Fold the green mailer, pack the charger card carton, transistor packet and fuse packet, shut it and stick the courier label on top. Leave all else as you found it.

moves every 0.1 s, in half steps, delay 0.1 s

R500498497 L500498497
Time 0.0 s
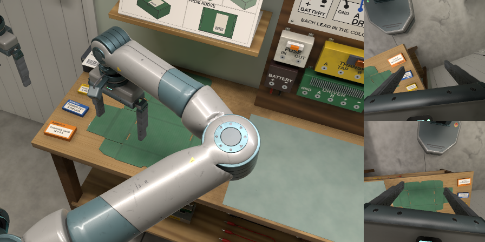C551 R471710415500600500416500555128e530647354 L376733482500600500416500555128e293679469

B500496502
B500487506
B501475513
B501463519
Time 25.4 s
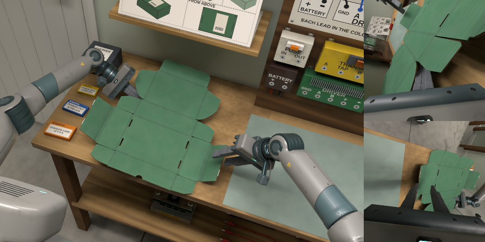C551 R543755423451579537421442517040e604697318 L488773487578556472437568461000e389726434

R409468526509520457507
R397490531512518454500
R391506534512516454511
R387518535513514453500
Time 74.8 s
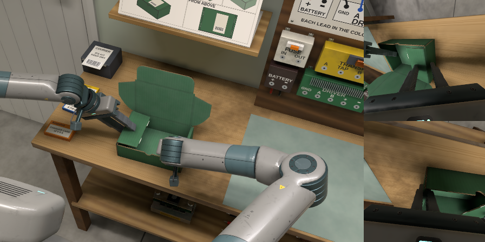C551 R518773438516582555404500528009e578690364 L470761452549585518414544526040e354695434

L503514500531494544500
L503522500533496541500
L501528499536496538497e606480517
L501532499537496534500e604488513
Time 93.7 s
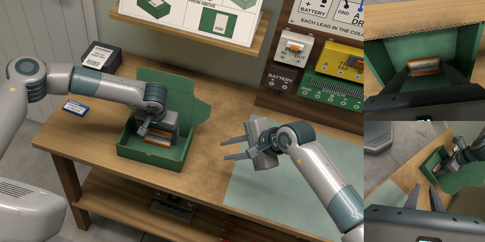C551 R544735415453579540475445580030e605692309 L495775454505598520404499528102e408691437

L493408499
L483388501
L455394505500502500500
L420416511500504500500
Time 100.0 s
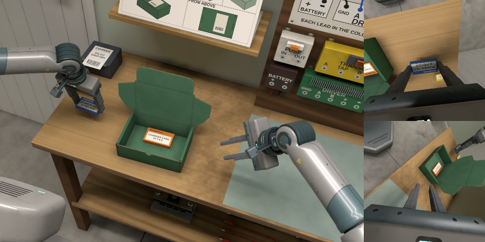C551 R544735415453579539475445580030e605692309 L440759472507598520407499537084e354683433

L618472418499494499500
L618474418499494499500
L618474418499494499500
L616474416500494500500
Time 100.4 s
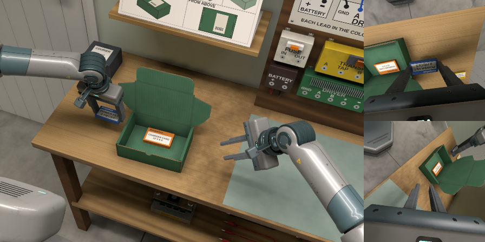C551 R544735415453579539475445580030e605692309 L459755460507598520406500533084e370680437

L615474418500494500500
L615474418e622478502
L616476419500494497500
L612482421500494497500
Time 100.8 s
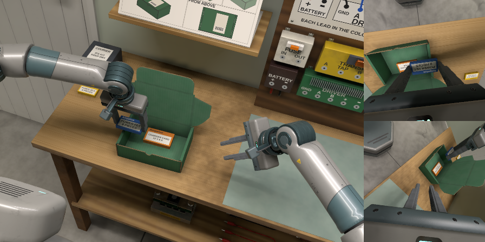C551 R544735415453579540475445580030e605692309 L477752447506598520405499531084e389676437

L592502434
L564522453
L535524473
L515516486
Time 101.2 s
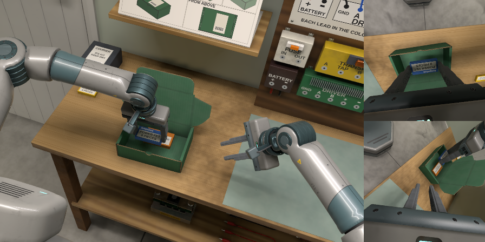C551 R544735415452579539475445580030e605692309 L490754438506598520404500528084e402677437

L504506493500500500500
hold
hold
hold
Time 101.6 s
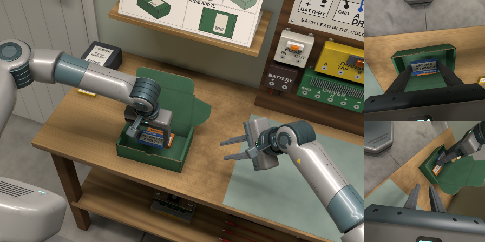C551 R544735415453579540475445580030e605692309 L490755438506598520404500528084e403677436

L497518500
L497538500
L497566500
L499584499
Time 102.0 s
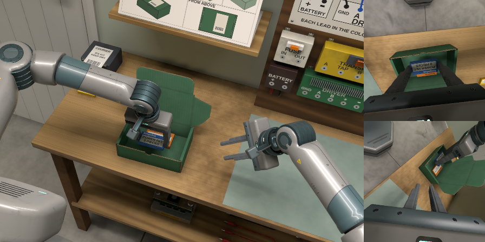C551 R544735415453579540475445580030e605692309 L490760438506598520404500528084e403680437

L499584499
L497576497
L497556497
L499540499501502499500
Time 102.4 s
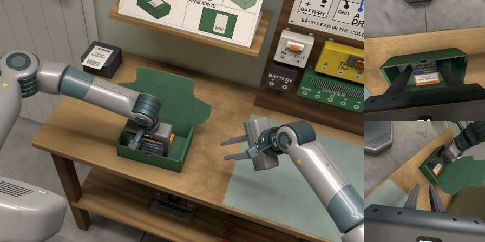C551 R544735415453579539475445580030e605692309 L490772438505598520404500528084e404688437

L499522499
L499510499500500500510
L497502500500500500508
hold
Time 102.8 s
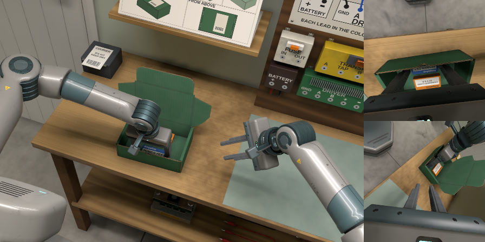C551 R544735415453579540475445580030e605692309 L491775438506598520404500529094e405690437

hold
hold
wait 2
L499472499
L499442499
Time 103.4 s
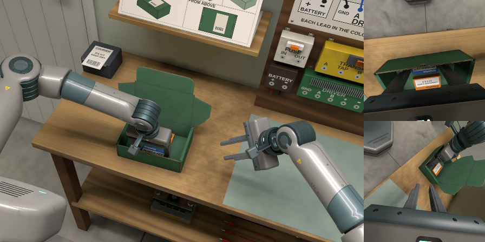C551 R544735415453579540475445580030e605692309 L490775438506598520404500529092e404690437

L494404500e493436496
L485384505e480426495
L460388523
L431408543
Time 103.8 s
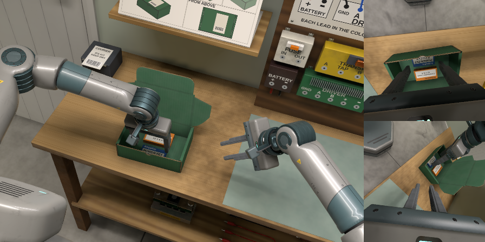C551 R544735415452579540475445580030e605692309 L489759439506598520404500529092e401680437

L405438563
L389464572
L382480577
L379488577
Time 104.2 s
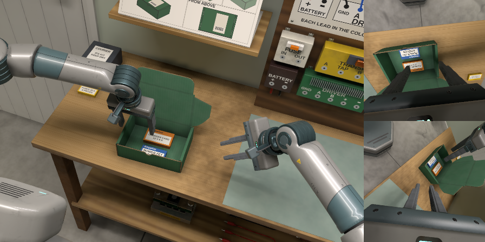C551 R544735415453579540475445580030e605692309 L473751450506598520404500529092e384676437

L379492580
L379494580500500500503e393506487
L381500584
L386506588
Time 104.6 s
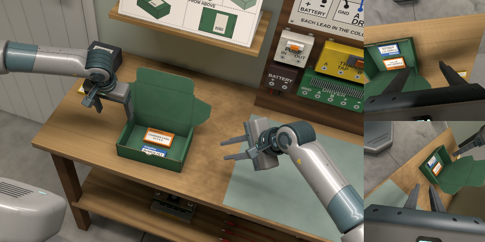C551 R544735415452579540475445580030e605692309 L455751463506598520404500529095e366677436

L394514596
L403522604501502501500
L418526612
L430528620501500501504
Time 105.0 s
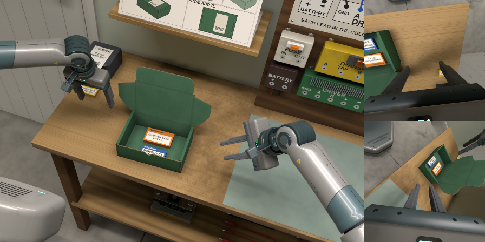C551 R544735415453579540475445580030e605692309 L439754479506598519405500530095e356681434

L438528625
L446528626
L453524614503500500500
L461520594
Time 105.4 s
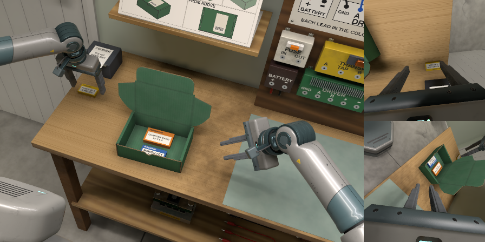C551 R544735415453579540475445580030e605692309 L430758498506598519405500530099e358686435

L473512562
hold
hold
hold
